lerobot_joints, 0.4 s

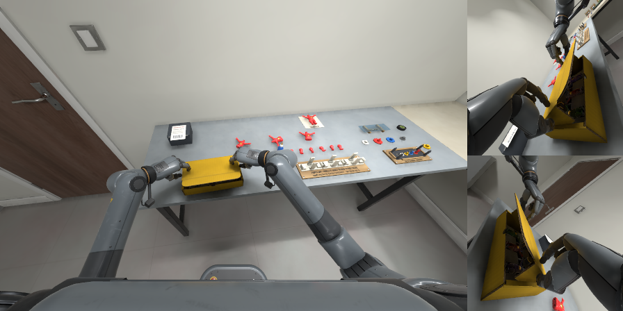R joints 8 23 -27 114 50 -50 -42, 540 -17 97, 37 30 -88, 29 86 42, 10, tips 17 28 123, 25 66 124, 6 44 70, -13 40 62. L joints -15 21 -1 127 53 -56 -47, 497 216 96, 42 -16 -89, -59 70 -40, 12, tips 17 -28 123, 25 -69 125, 6 -44 72, -13 -40 64. Torso joints 674. Base. Head 0 50. Camera 127 -1 645, 64 0 -77, 0 -100 0
{"right_j1.pos": 8.0, "right_j2.pos": 22.8, "right_j3.pos": -27.0, "right_j4.pos": 113.6, "right_j5.pos": 50.2, "right_j6.pos": -49.6, "right_j7.pos": -42.0, "right_grip.pos": 10, "right_thumb_x.pos": 16.8, "right_thumb_y.pos": 28.4, "right_thumb_z.pos": 122.6, "right_index_x.pos": 25.2, "right_index_y.pos": 65.5, "right_index_z.pos": 124.3, "right_middle_x.pos": 5.6, "right_middle_y.pos": 44.0, "right_middle_z.pos": 69.8, "right_ring_x.pos": -13.2, "right_ring_y.pos": 40.4, "right_ring_z.pos": 61.9, "left_j1.pos": -14.9, "left_j2.pos": 21.2, "left_j3.pos": -0.6, "left_j4.pos": 127.0, "left_j5.pos": 53.4, "left_j6.pos": -55.7, "left_j7.pos": -46.6, "left_grip.pos": 12, "left_thumb_x.pos": 17.1, "left_thumb_y.pos": -27.8, "left_thumb_z.pos": 122.5, "left_index_x.pos": 25.5, "left_index_y.pos": -68.5, "left_index_z.pos": 124.6, "left_middle_x.pos": 5.6, "left_middle_y.pos": -44.0, "left_middle_z.pos": 71.6, "left_ring_x.pos": -13.1, "left_ring_y.pos": -40.0, "left_ring_z.pos": 63.9, "t1.pos": 674.3, "forward.pos": 0.0, "left.pos": 0.0, "turn_left.pos": 0.0, "pan.pos": 0.1, "tilt.pos": 50.1}

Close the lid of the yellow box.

{"right_j1.pos": 7.7, "right_j2.pos": 25.7, "right_j3.pos": -31.5, "right_j4.pos": 114.9, "right_j5.pos": 43.0, "right_j6.pos": -47.2, "right_j7.pos": -51.8, "right_grip.pos": 19, "right_thumb_x.pos": 16.9, "right_thumb_y.pos": 22.5, "right_thumb_z.pos": 123.4, "right_index_x.pos": 26.2, "right_index_y.pos": 71.4, "right_index_z.pos": 125.1, "right_middle_x.pos": 5.6, "right_middle_y.pos": 44.0, "right_middle_z.pos": 74.9, "right_ring_x.pos": -13.2, "right_ring_y.pos": 40.4, "right_ring_z.pos": 67.0, "left_j1.pos": -17.0, "left_j2.pos": 25.1, "left_j3.pos": -5.6, "left_j4.pos": 128.3, "left_j5.pos": 45.9, "left_j6.pos": -51.4, "left_j7.pos": -57.3, "left_grip.pos": 18, "left_thumb_x.pos": 17.1, "left_thumb_y.pos": -22.8, "left_thumb_z.pos": 123.5, "left_index_x.pos": 25.5, "left_index_y.pos": -71.0, "left_index_z.pos": 125.6, "left_middle_x.pos": 5.6, "left_middle_y.pos": -44.0, "left_middle_z.pos": 75.3, "left_ring_x.pos": -13.1, "left_ring_y.pos": -40.0, "left_ring_z.pos": 66.6, "t1.pos": 674.8, "forward.pos": 0.0, "left.pos": 0.0, "turn_left.pos": 0.0, "pan.pos": 0.1, "tilt.pos": 50.1}
